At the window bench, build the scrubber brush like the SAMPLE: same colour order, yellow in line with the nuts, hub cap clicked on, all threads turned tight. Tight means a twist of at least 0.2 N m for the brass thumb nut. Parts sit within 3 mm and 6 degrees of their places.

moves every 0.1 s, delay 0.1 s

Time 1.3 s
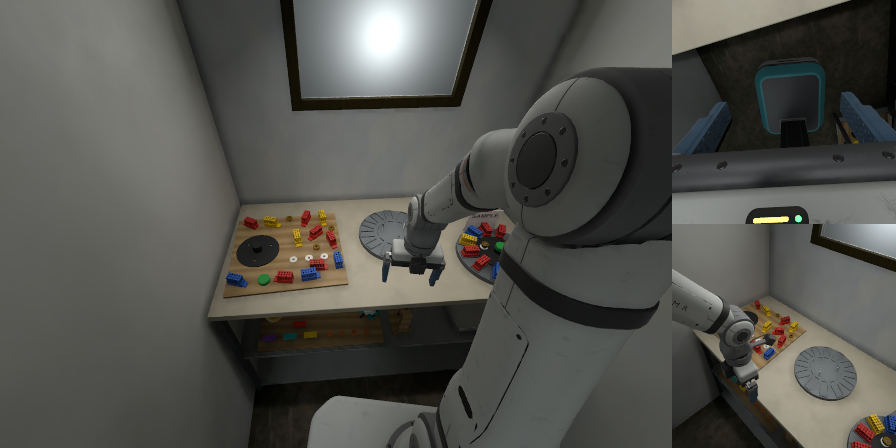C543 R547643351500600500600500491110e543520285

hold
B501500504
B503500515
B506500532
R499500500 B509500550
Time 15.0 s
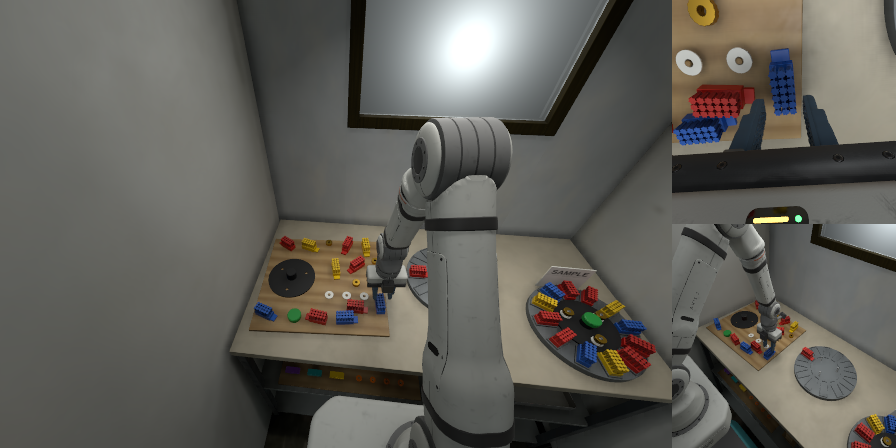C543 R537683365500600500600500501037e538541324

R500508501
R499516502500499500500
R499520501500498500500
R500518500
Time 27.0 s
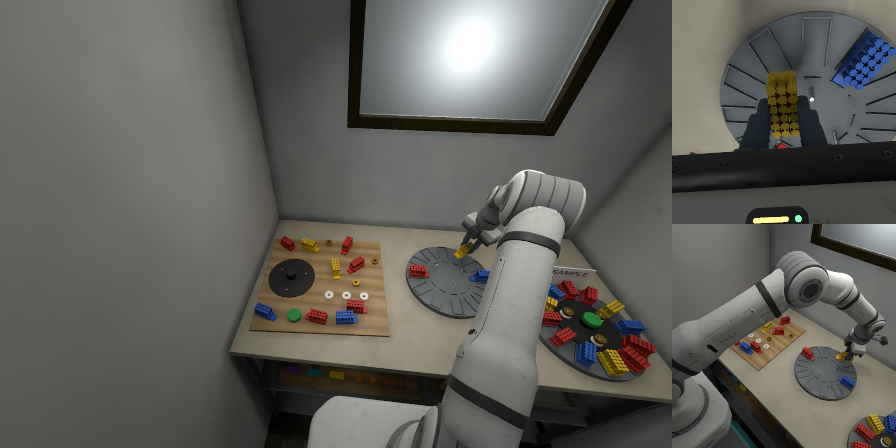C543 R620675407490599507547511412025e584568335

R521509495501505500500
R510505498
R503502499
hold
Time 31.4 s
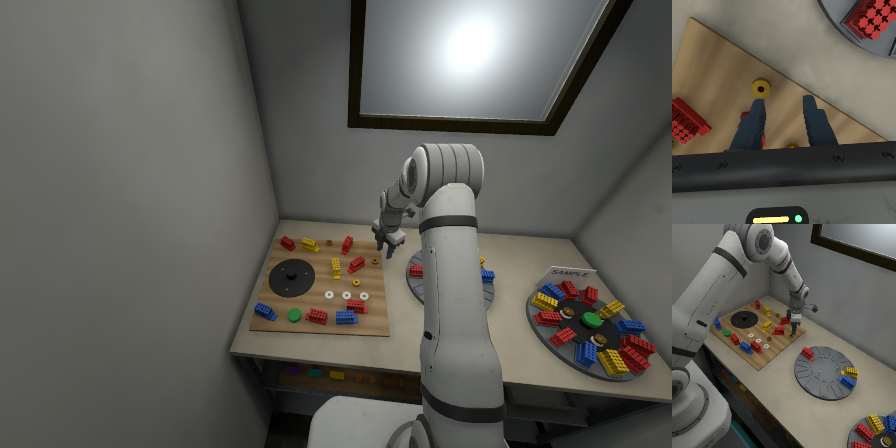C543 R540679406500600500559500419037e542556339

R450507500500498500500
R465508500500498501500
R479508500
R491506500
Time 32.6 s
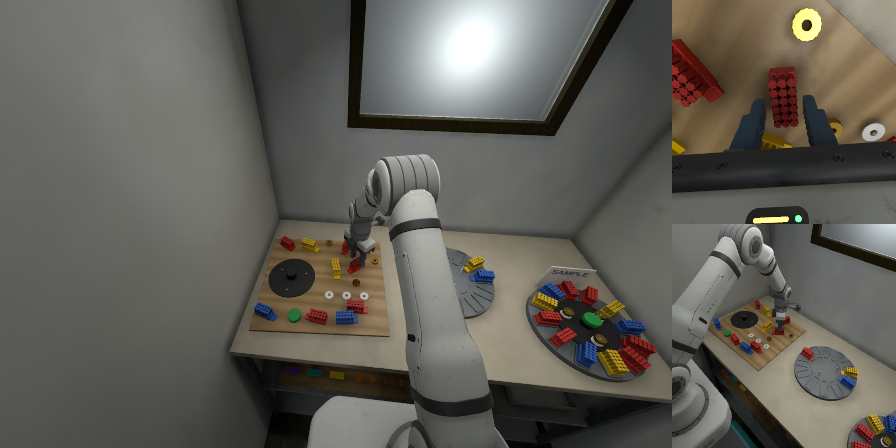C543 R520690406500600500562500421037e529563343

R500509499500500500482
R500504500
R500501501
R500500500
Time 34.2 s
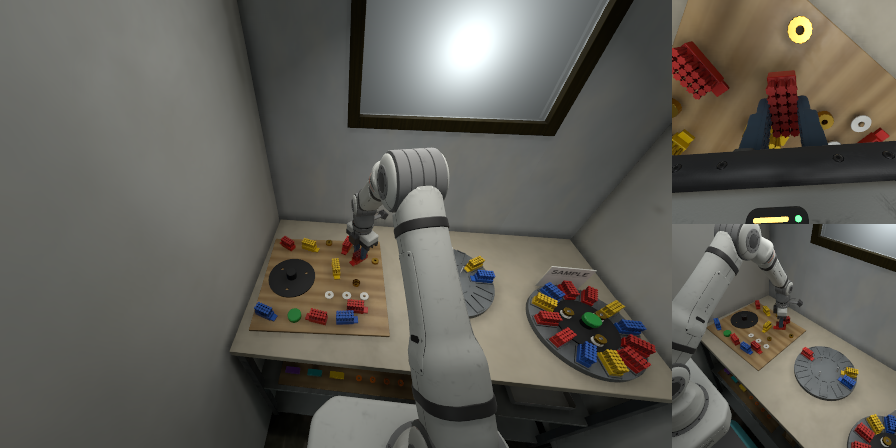C543 R523680407500600500562500422025e531559340

R551487506502497500500
R559489507502495501500
R562492507502494501500
R564494508502494500500
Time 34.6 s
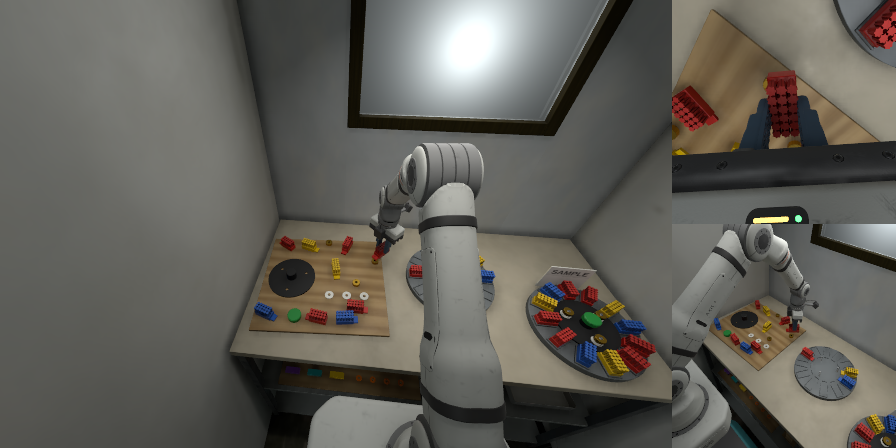C543 R545675410498600502567503425025e542556338

R564495508503494500500
R564496508503494501500
R564497508503494501500
R564499508503493501500
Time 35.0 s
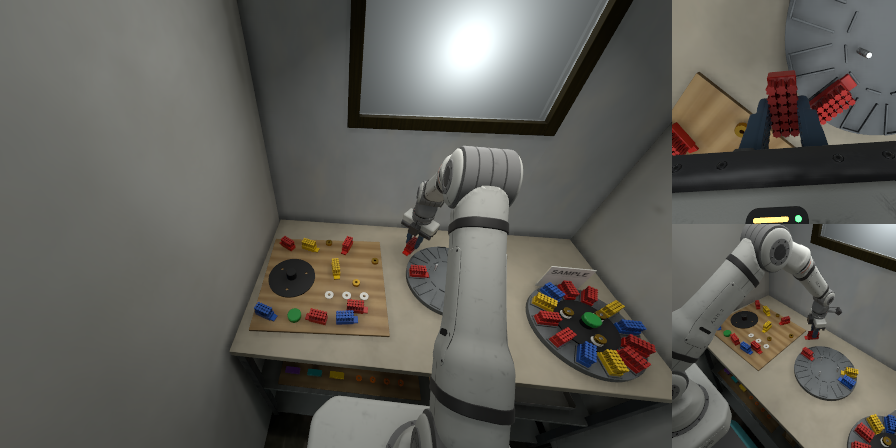C543 R573674413497600506573507432025e557557338

R563500508502493501500
R563501507502494501500
R563502507502495501500
R557505506502496500500
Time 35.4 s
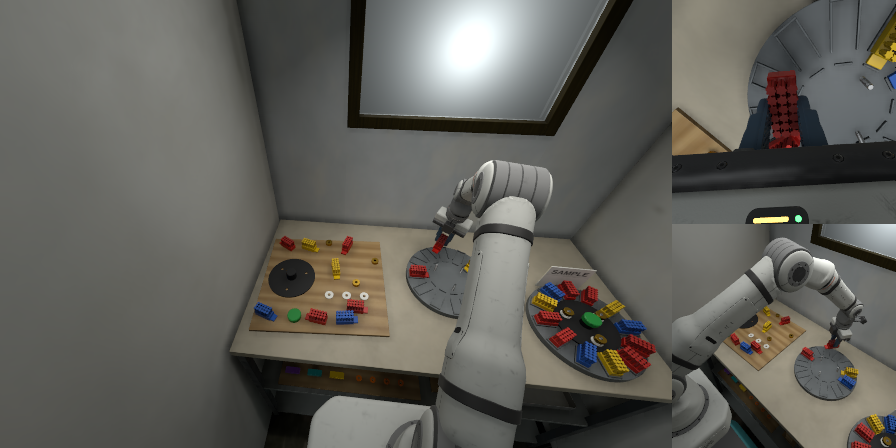C543 R600674416494599509579510440025e572564339

R549507506502497500500
R534508505501498500500
R521508502
R509505501
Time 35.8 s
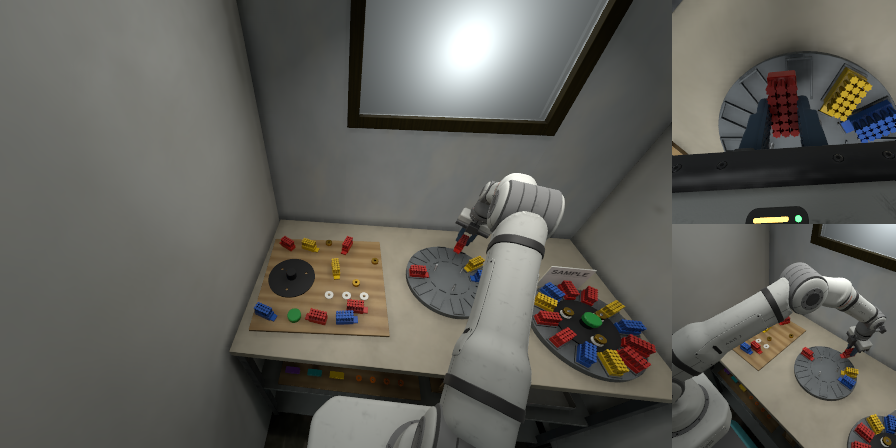C543 R618677418493599510581512443025e583575340

R503502500
hold
hold
R500508499
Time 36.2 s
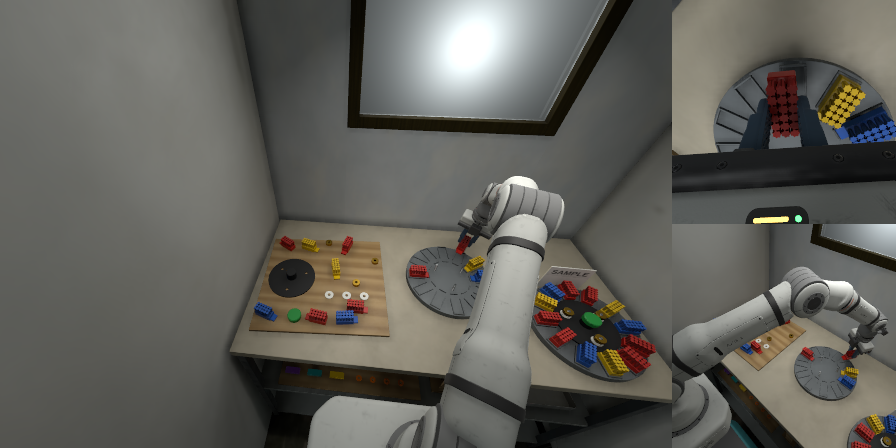C543 R620678419493599510581512443025e585577340

R500517499
R500523498
R500522497
R501517492
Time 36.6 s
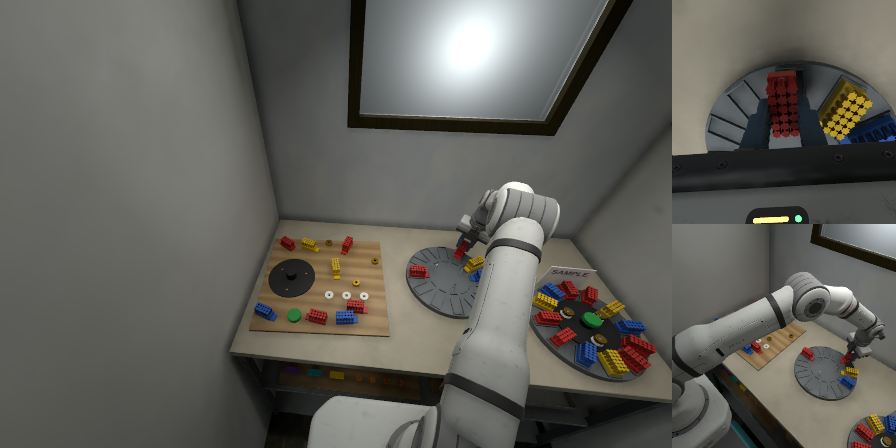C543 R620685418493599510581512443025e585580341

R502511489500500499500
R501507493494500496500
R499505499489500493500
R499505500490500494500
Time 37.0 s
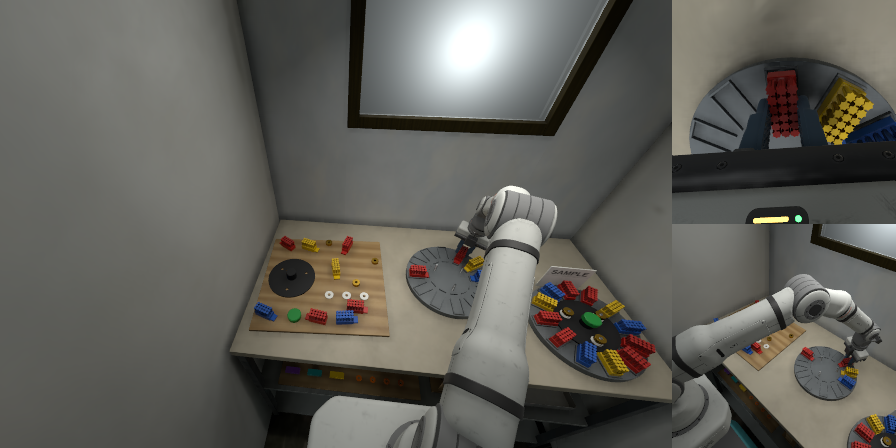C543 R620689416497600505582506442025e586582342

R500503500496500498512
R500500499
R500500500
hold
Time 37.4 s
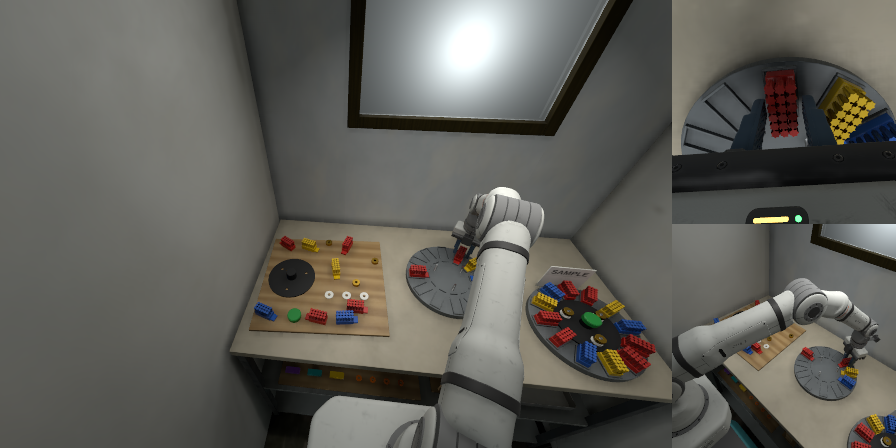C543 R620691416500600499582499442037e584586344

hold
R500499500
hold
hold
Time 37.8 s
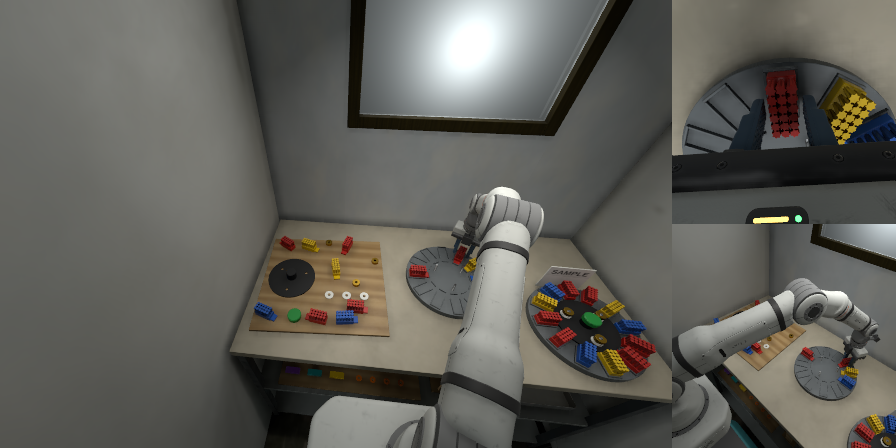C543 R620690416500600499582499442037e584586344

hold
R500491500
R499483500
R494480501
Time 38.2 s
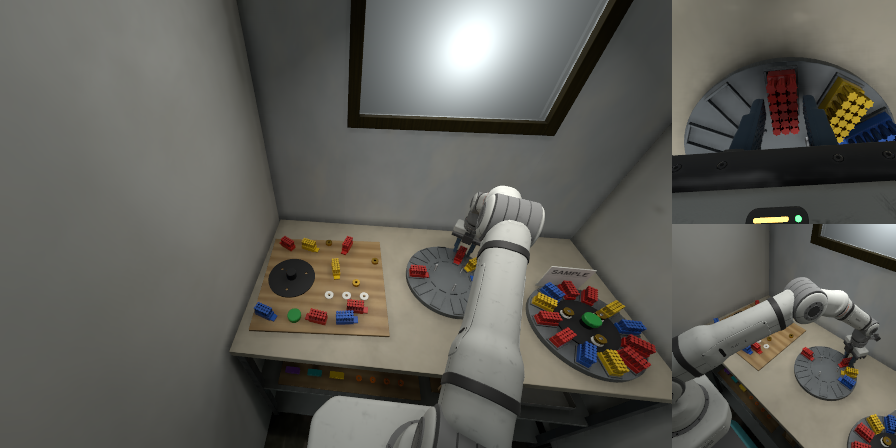C543 R620688416500600499582499442037e583585344

R487483501
R473486504500499500500
R459489506500498500500
R447491507500498500500
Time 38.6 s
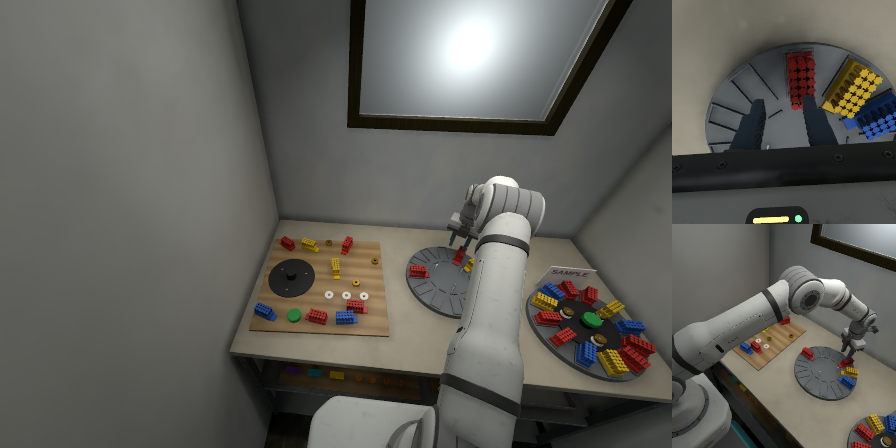C543 R612681418500600500582500443037e579579343

R440493508500497500500
R437494509500496500500
R436495509500496500500
R436497509500496501500
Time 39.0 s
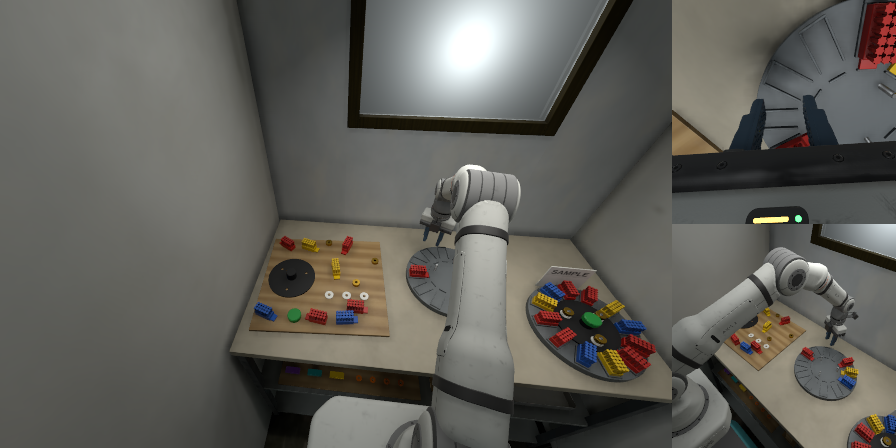C543 R586679421501600500585499447037e567572345

R436498509500496501500
R436499509500496500500
R436500509500496500500
R436501509500496501500
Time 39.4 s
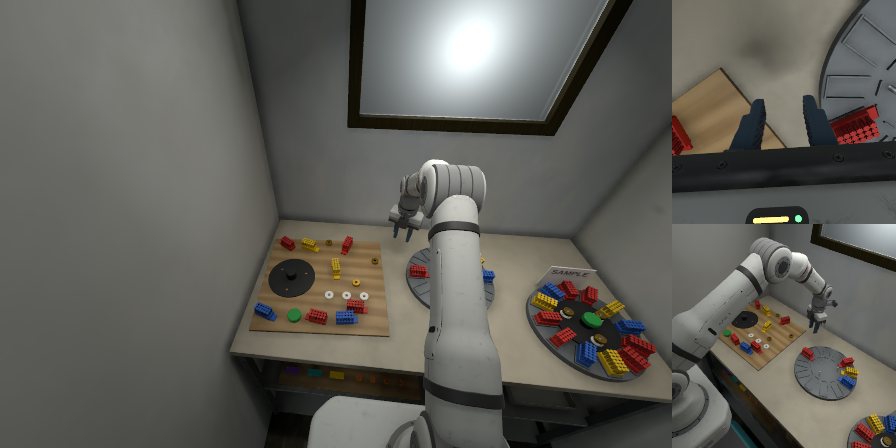C543 R559678425501600500588499452037e552570347

R436502509500496501500
R436503509500497500500
R437504509501497500500
R444505508
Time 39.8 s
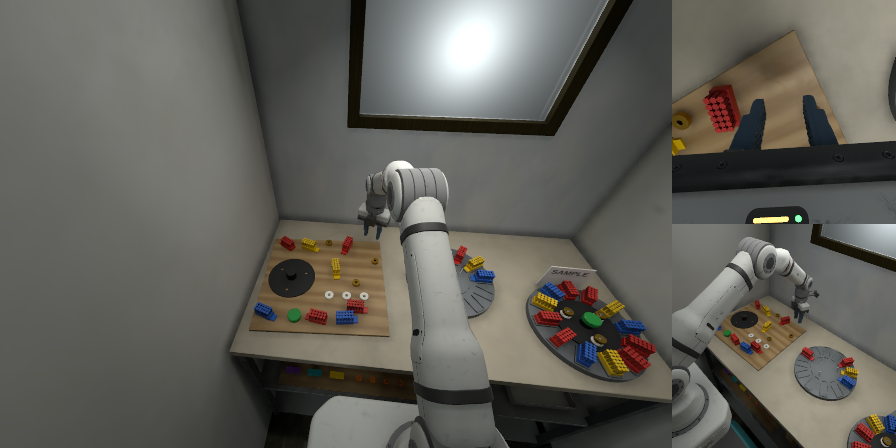C543 R531679429501600500590499457037e537573349

R452506507500498501500
R466508505
R479509503
R490506501
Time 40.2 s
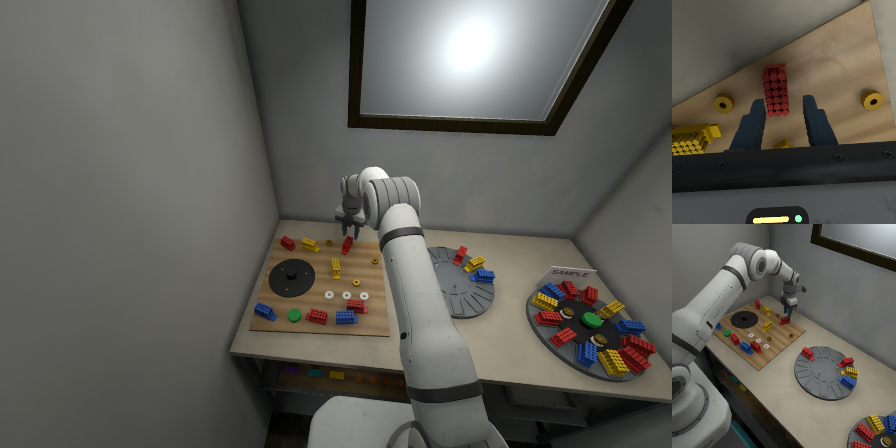C543 R513682431500600500591500459037e527579350

hold
hold
hold
hold
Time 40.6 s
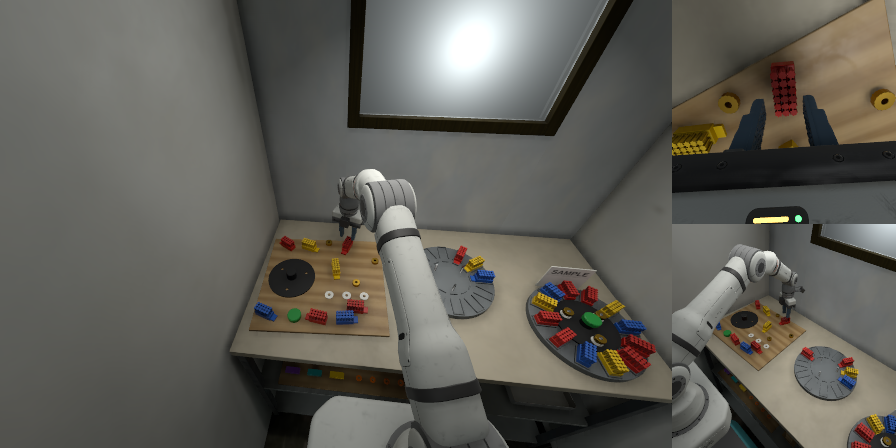C543 R512683432500600500591500459037e525581351

R501508500
R501516500
R501520500
R500517501
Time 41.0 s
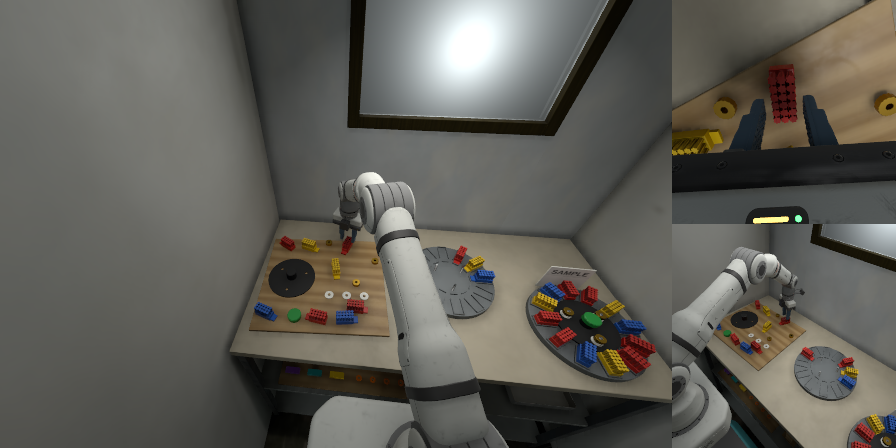C543 R512688432500600500591500459037e525583352

R500513500
R500509499500500500482
R500504500
R500501500
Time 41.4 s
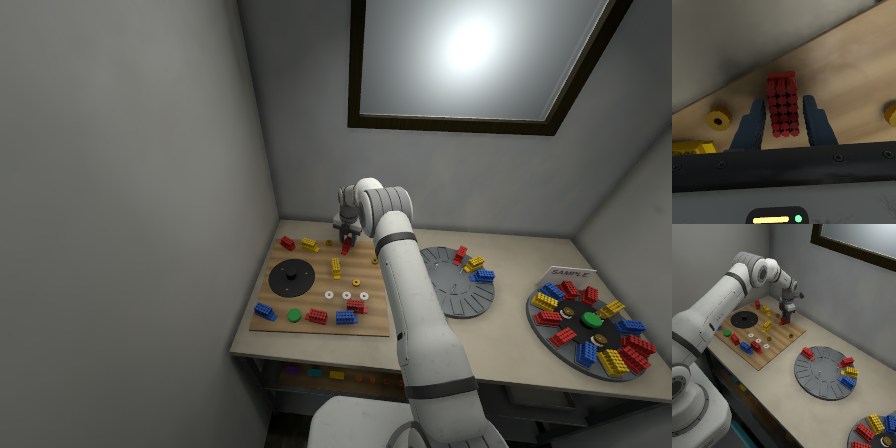C543 R512693432500600500591500459037e525587353

hold
hold
hold
R500500499500500500492
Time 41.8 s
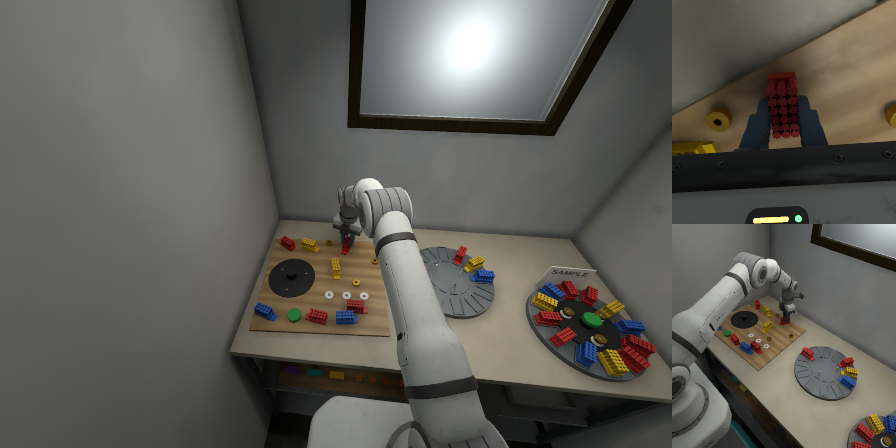C543 R512693432500600500591500459025e525587353

hold
hold
hold
R500493500
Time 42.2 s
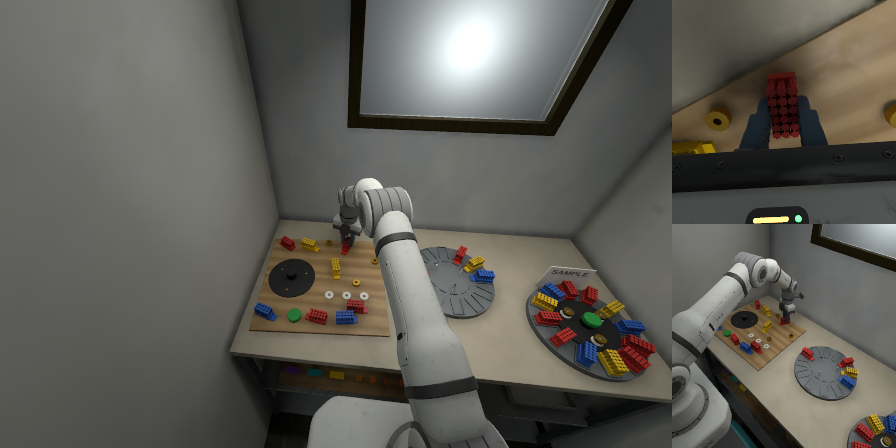C543 R512693432500600500591500459025e525587353

R502485500
R510478499
R520476498500499499500
R536478497500497499500
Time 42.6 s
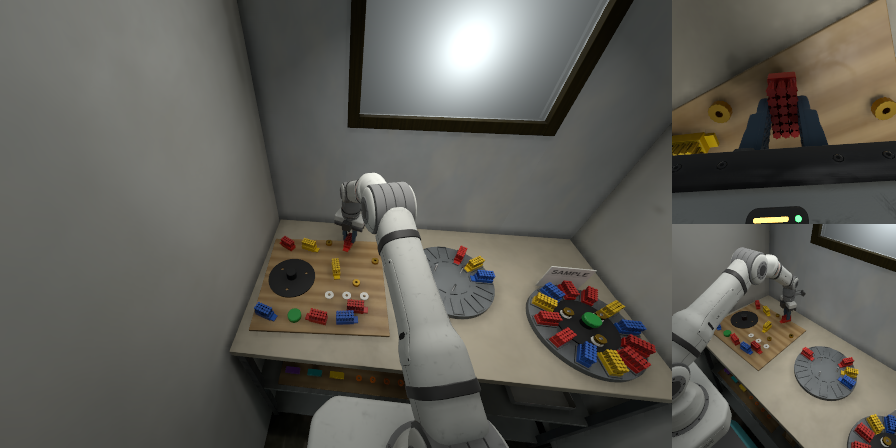C543 R515686432500600500591500459025e526583352

R548480496500496499500
R557483495500495498500
R560486494500494497500
R562490494500493497500
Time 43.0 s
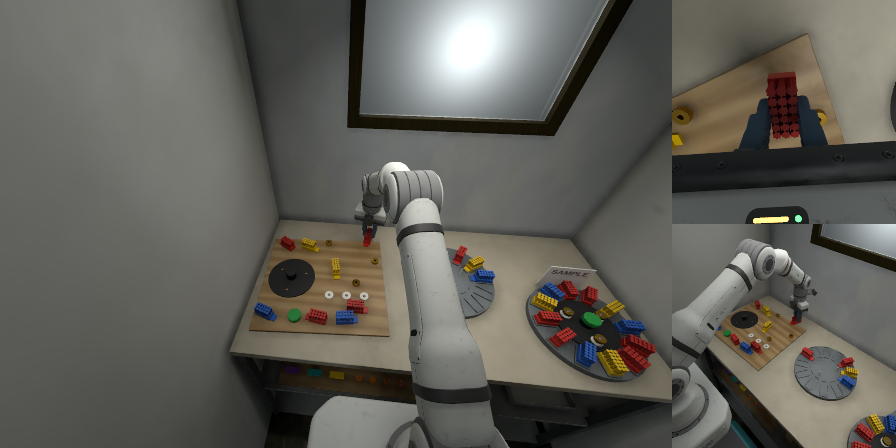C543 R536679430502600500594498465025e536574350

R562491494500493497500
R562493494500493496500
R562494495500493496500
R562496495500492496500
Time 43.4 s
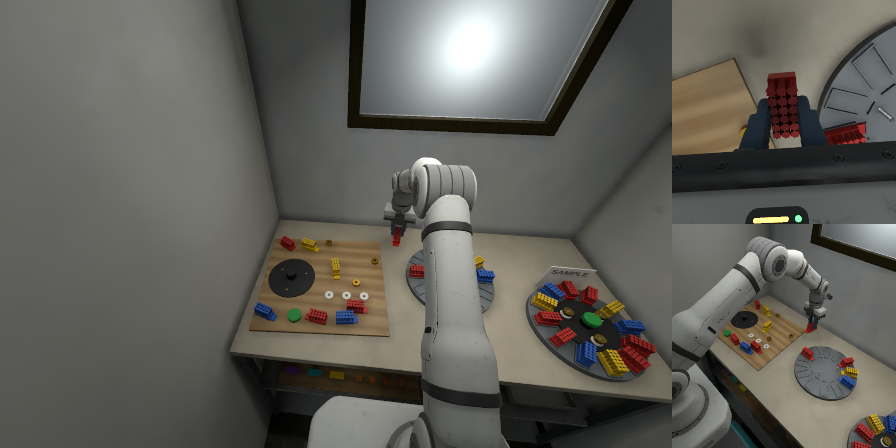C543 R562675427507600501597494475025e548570347

R563497495500492497500
R562498494501493497500
R561500494501495497500
R554503495500496498500
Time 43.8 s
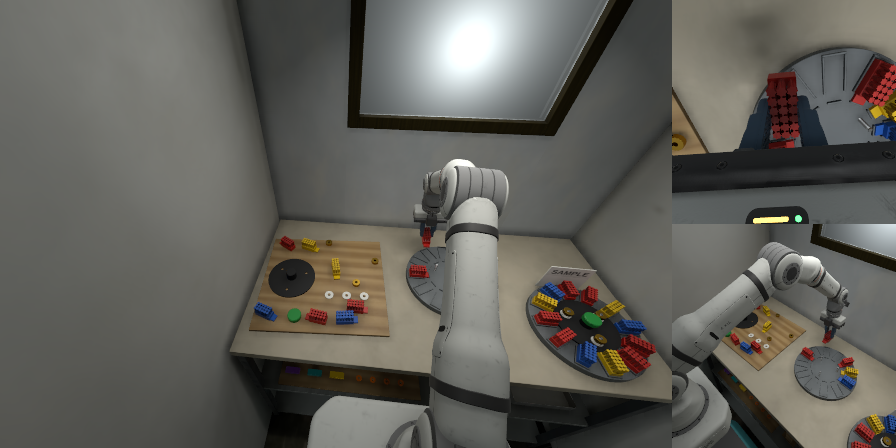C543 R589674425511599503598490486025e561570345

R546505496500497498500
R532507497500498499500
R520507498501498499500
R509505499
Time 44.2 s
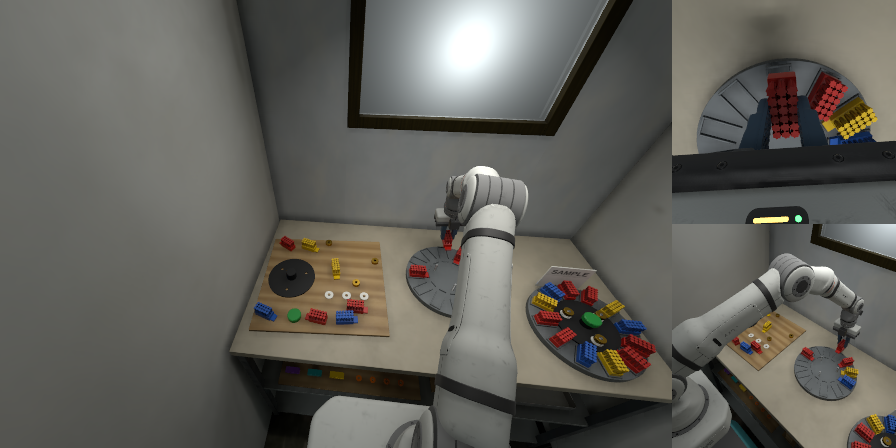C543 R606677424512599503599488490025e571574345

hold
hold
hold
hold
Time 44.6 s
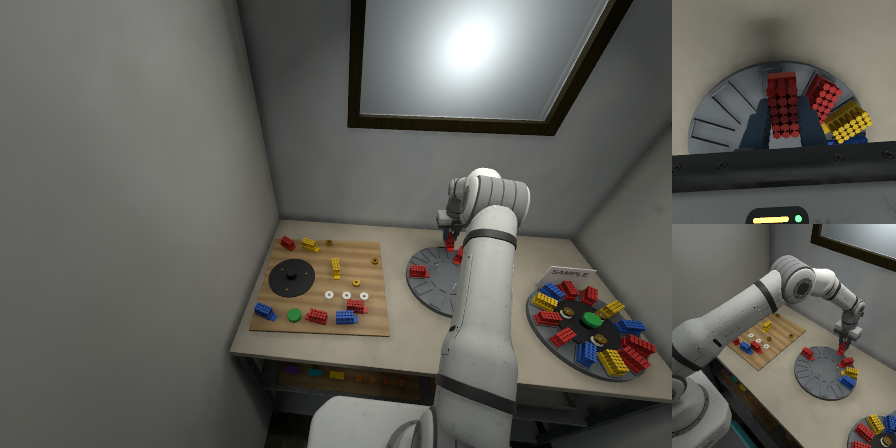C543 R608678424513599504599487491025e572575345

R500508500
R500518499
R499523499
R497522498
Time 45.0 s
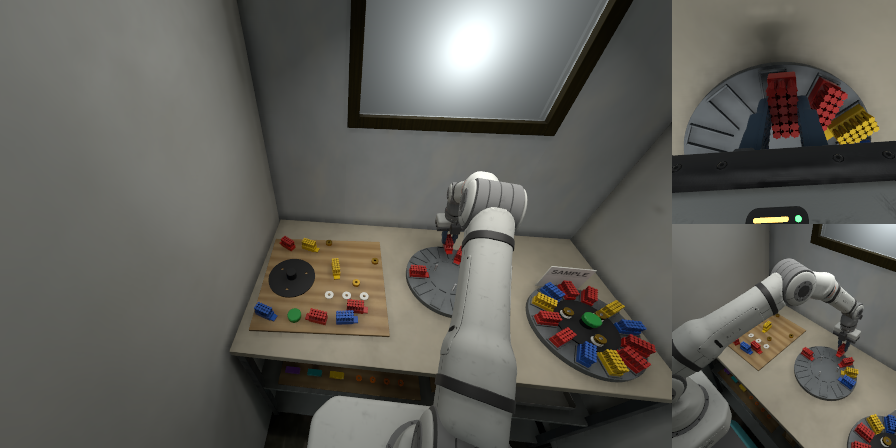C543 R608683423513599504599487491025e572577345

R493517494
R492511492499500501500
R496506496497500507500
R501506499496500513500
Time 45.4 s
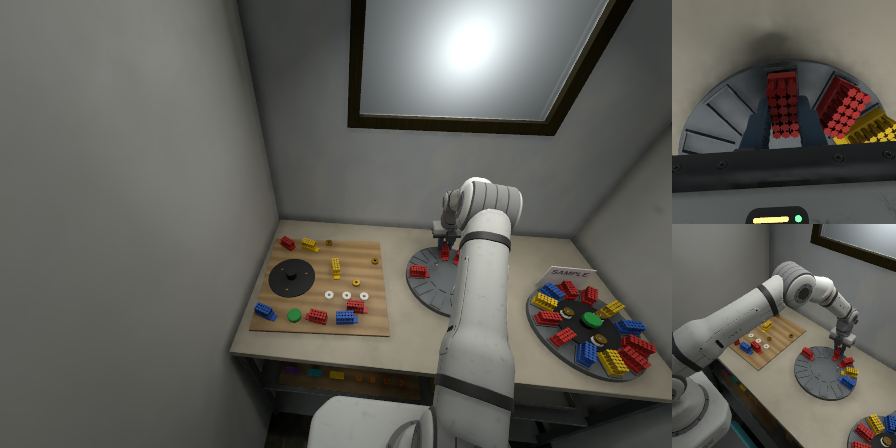C543 R605689422512599503599489491025e572579347

R502505499497500511500
R501502499498500504512
R500500499
hold
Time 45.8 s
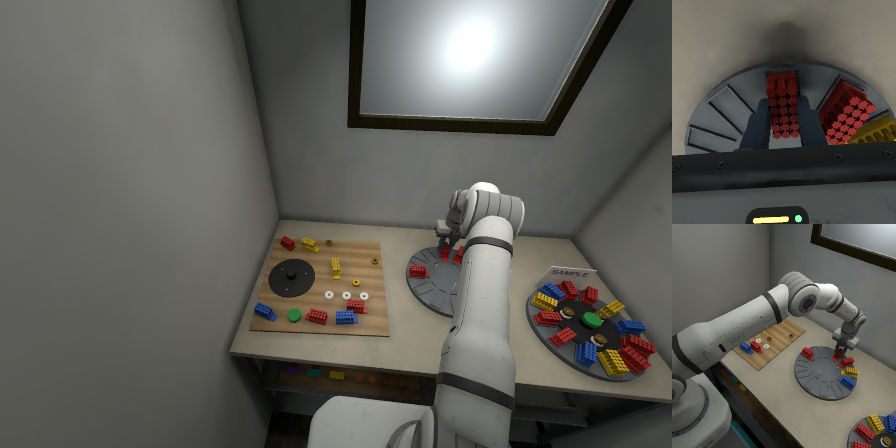C543 R606690422500600500600500491025e576585347

R501499500500500500500
hold
hold
R500500500
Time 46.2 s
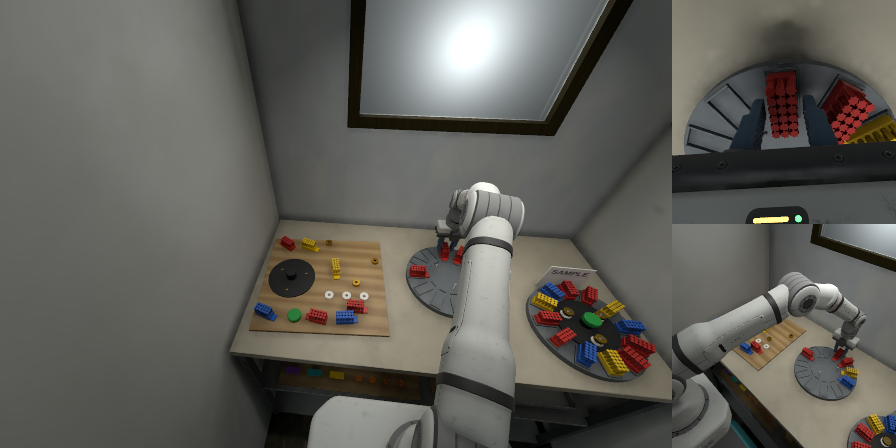C543 R606690422500600499600500491037e576585347

hold
hold
hold
R500491500
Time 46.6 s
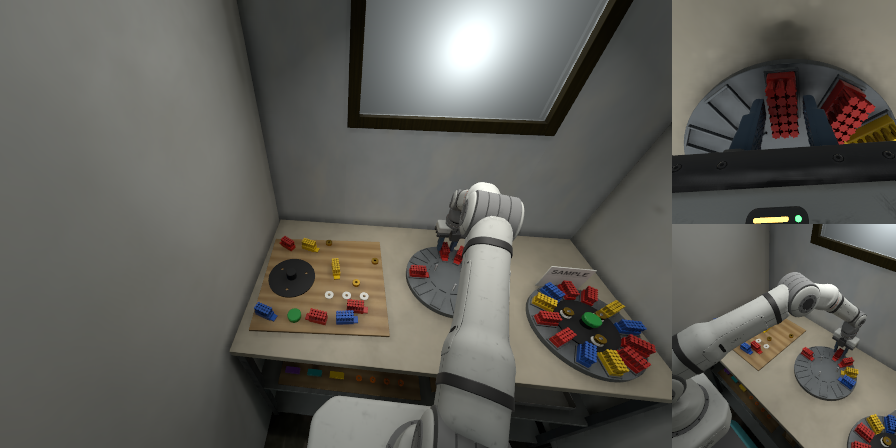C543 R606690422500600499600500491037e576586347

R499483499
R495481497
R489484493500500500528
R479486486
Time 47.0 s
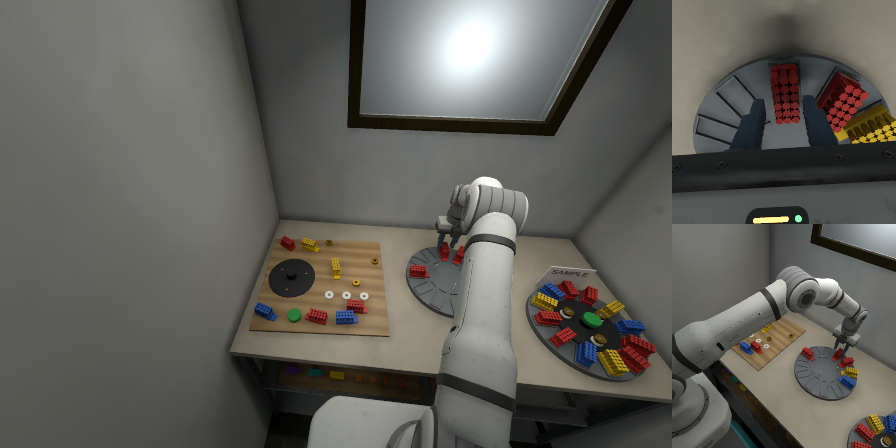C543 R605684421500600500600500491037e575581346

R467488478
R456490470
R450492467
R447494465
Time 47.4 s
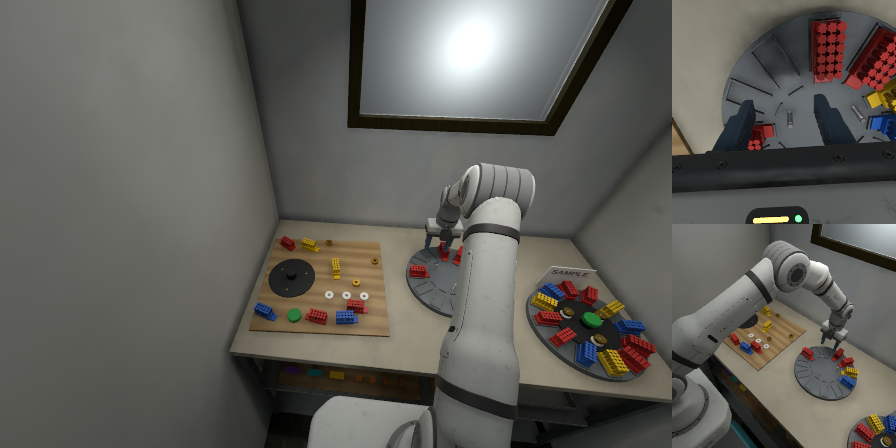C543 R590680411500600500600500491063e568567342

R446496464
R446497464
R447498465
R447499465
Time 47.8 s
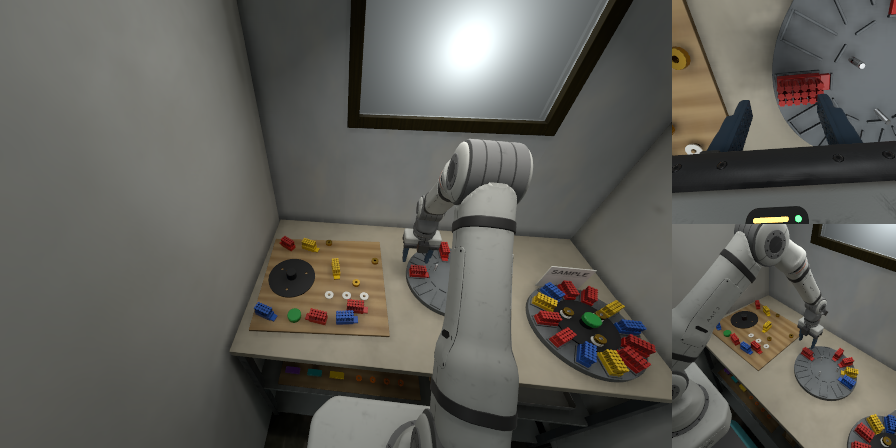C543 R567678396501600500600499491065e556553335

R447499464500501500500
R447500464
R447501465
R447503465
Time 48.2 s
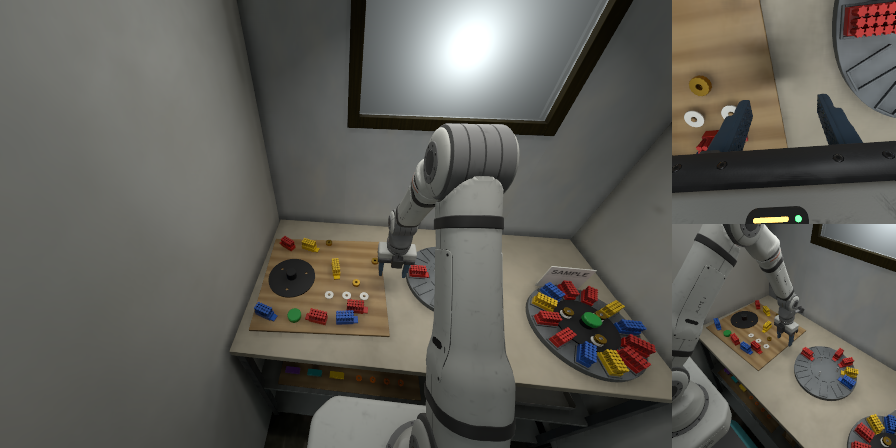C543 R544678381501600500599499490065e544544328

R448504466500500501500
R453506469
R460507473
R471508481
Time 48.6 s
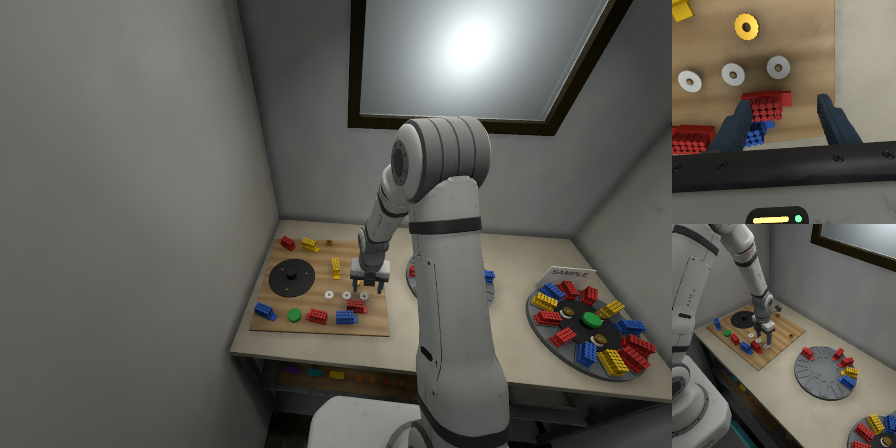C543 R523680367501600501599499490065e531540323

R482509488
R492506495
hold
hold
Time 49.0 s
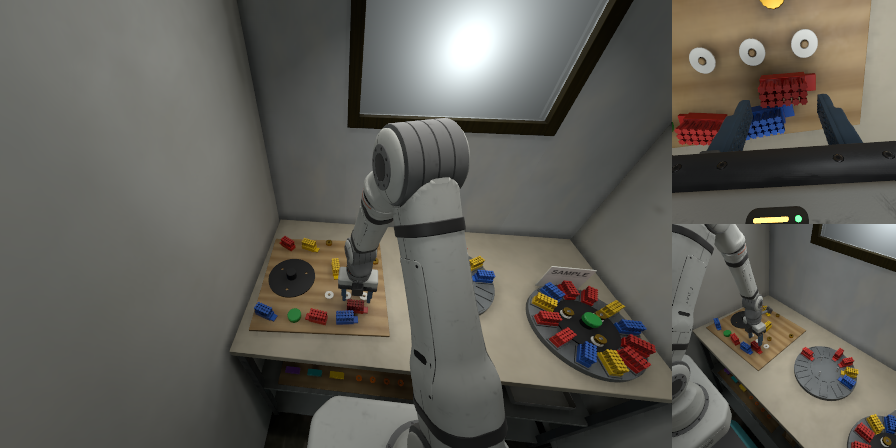C543 R516683362500600500599500490065e525541323

hold
R500508500
R500516500
R500520500
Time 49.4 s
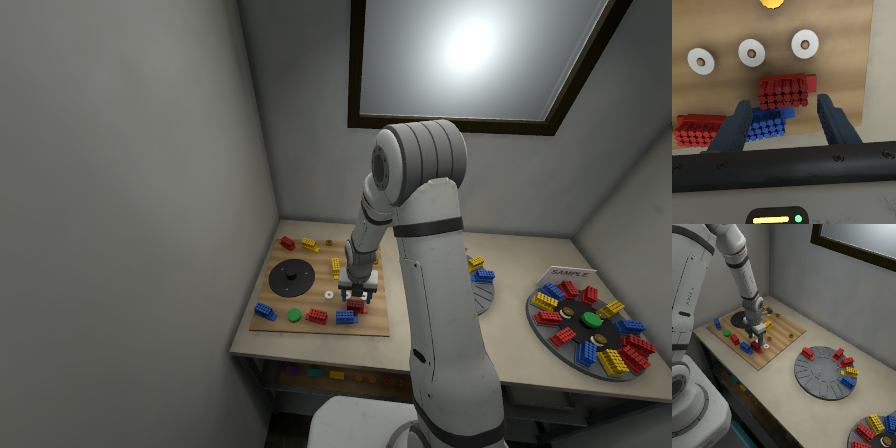C543 R516686363500600500599500490065e525542324

R500518500
R500513500
R500508500500500500482
R500504500
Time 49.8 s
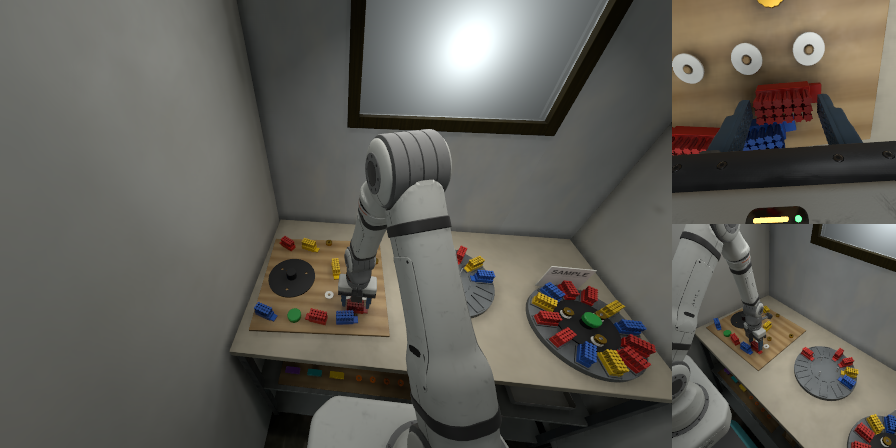C543 R516692363500600500599500490065e524547329

hold
R500500500
hold
hold
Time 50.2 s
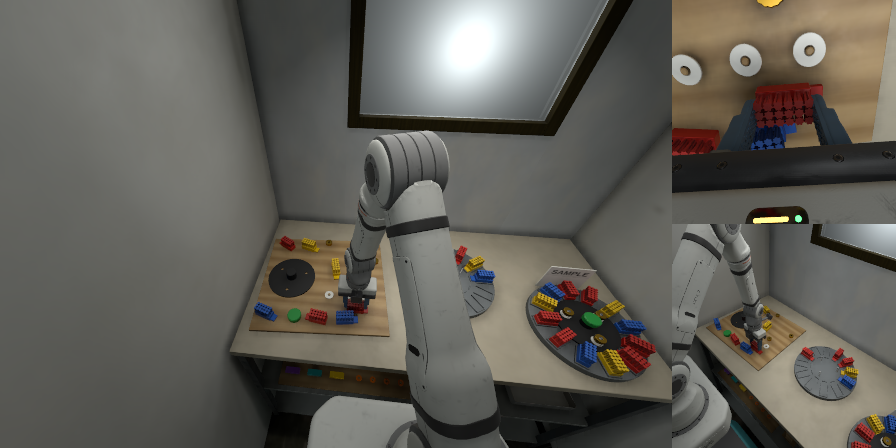C543 R516693363500600500599500490052e524548330

R500500500500500500492
hold
hold
R500491500
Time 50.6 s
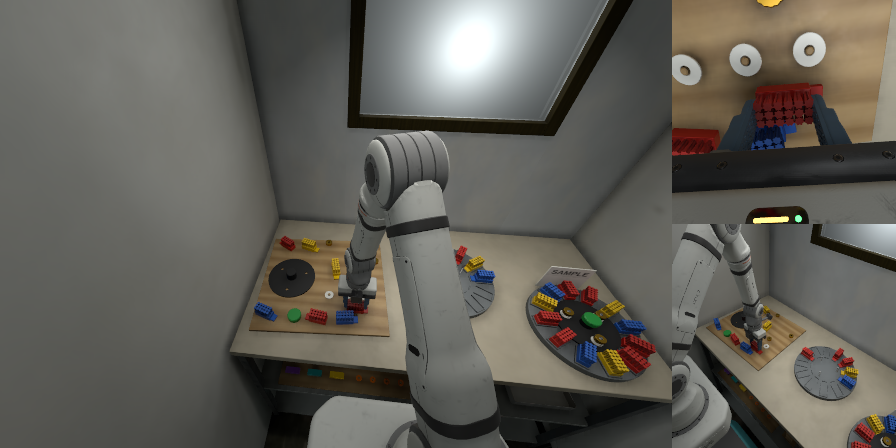C543 R516693363500600500599500490052e524548330

R500481500
R500473499
R503471500
R514474504499498500500
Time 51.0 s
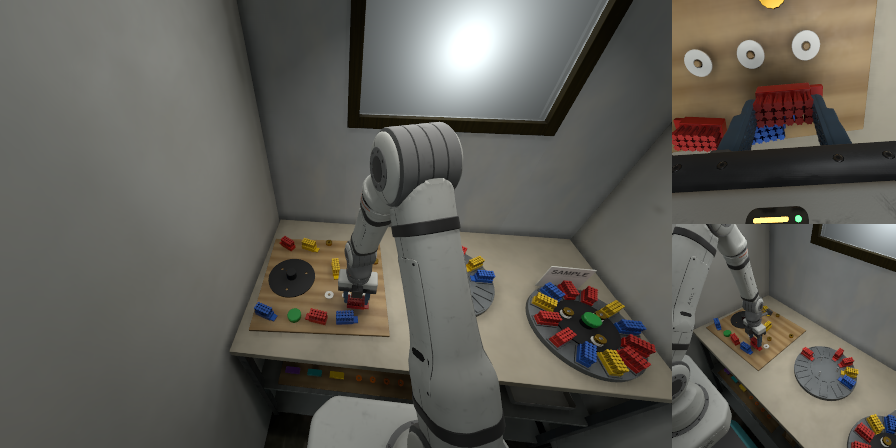C543 R516685363500600500599500490052e525543325

R528478508498495500500
R545482513498491499500
R557486516497487498500
R563490517496483498500
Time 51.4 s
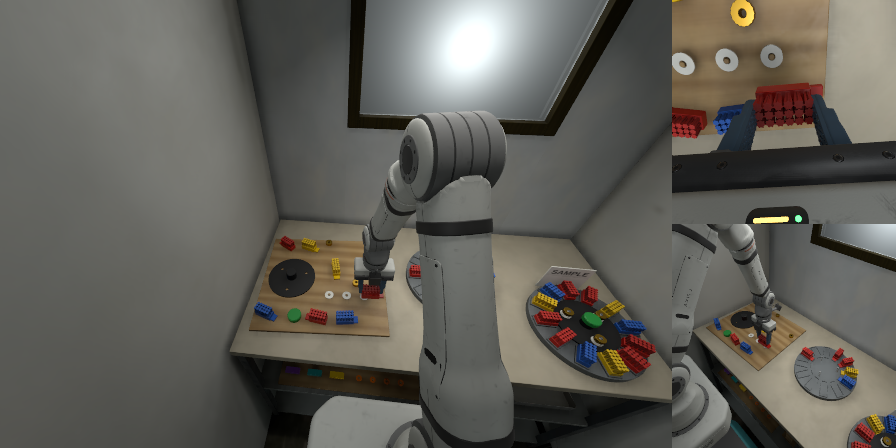C543 R531676367501600498600499500052e533538320

R565494518496481497500
R566497519496481497500
R566500519496482496500
R561504517497484497500
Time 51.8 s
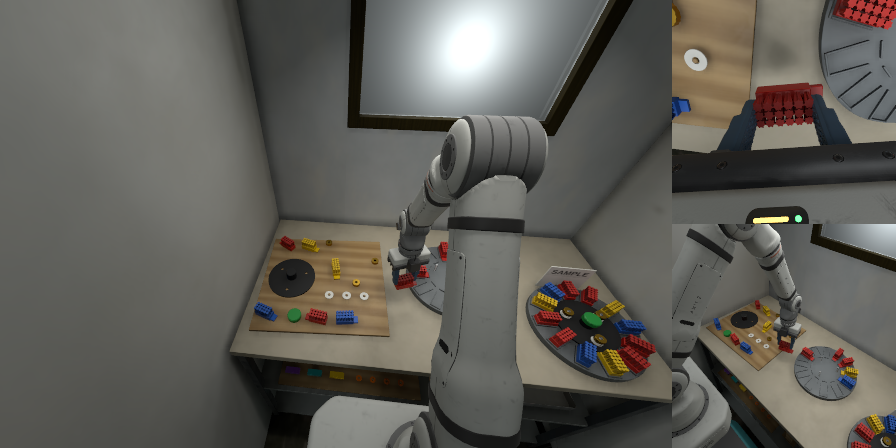C543 R558673374505600492596497526052e547540323

R553507514498488497500
R538510511499492498500
R523511507
R510507503500498499500
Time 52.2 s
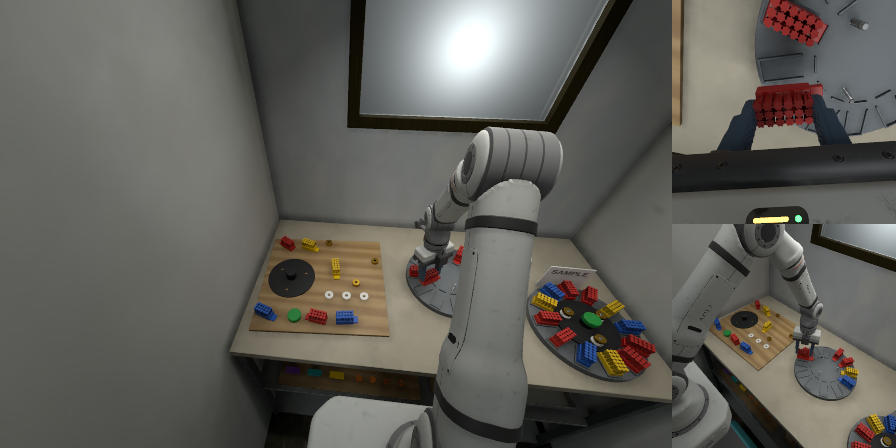C543 R578677380509599490591496541052e557546328

hold
hold
hold
R499510501
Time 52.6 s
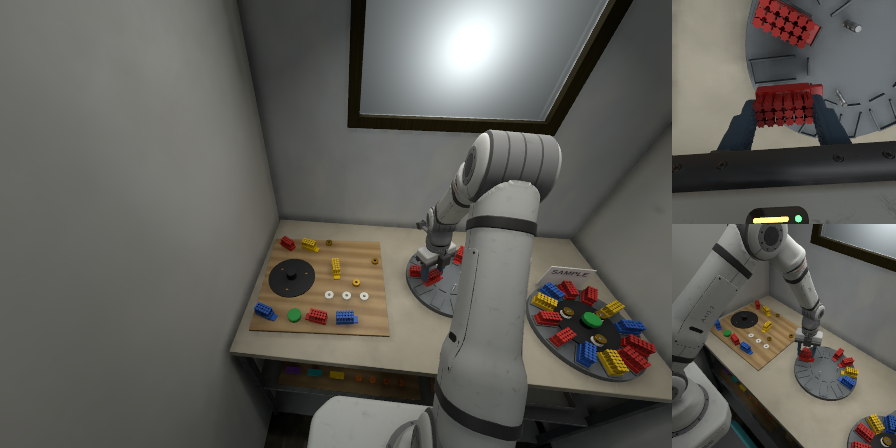C543 R579677380510599491591495542052e559547329

R498519501
R498523502
R497522502
R493517502
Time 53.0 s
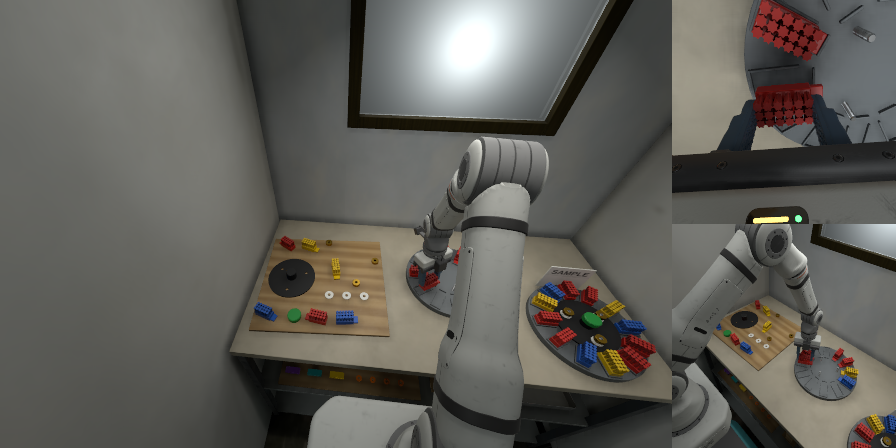C543 R579685381510599490591495542052e559551332

R489511503501500501500
R493507502505500506500
R499505499509500510500
R500504498507500508500
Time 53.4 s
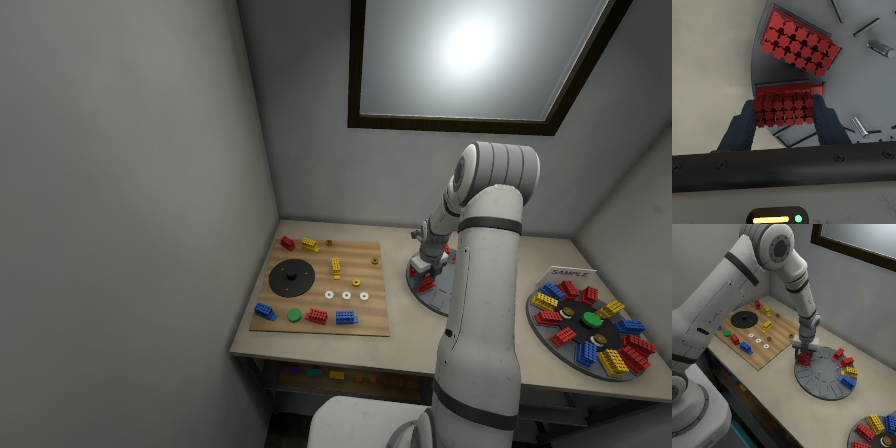C543 R576690382505600495591498542052e559554335

R500502499502500502513
R500500499
R501499499500500501500
hold
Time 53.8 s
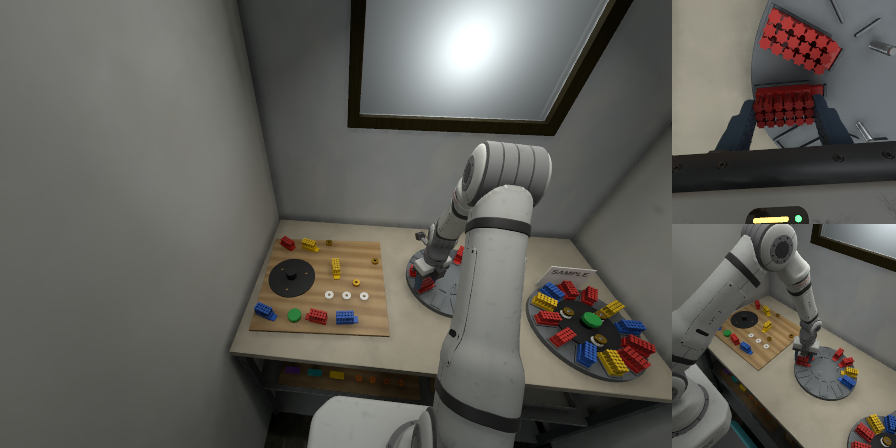C543 R577690381501600499591500542059e562553334

hold
hold
hold
hold
